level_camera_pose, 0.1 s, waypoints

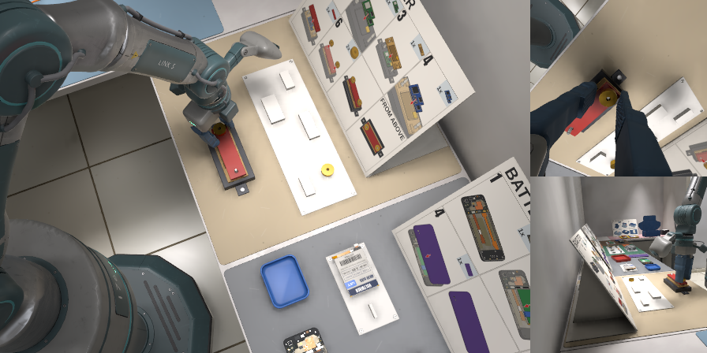R -103 978 466, 7 99 8, 61 -11 78, 35. Camera 1033, -2 94 34, 100 2 0
R474744366507599508561489578035

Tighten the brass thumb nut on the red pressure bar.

R472745367500599511498489599035
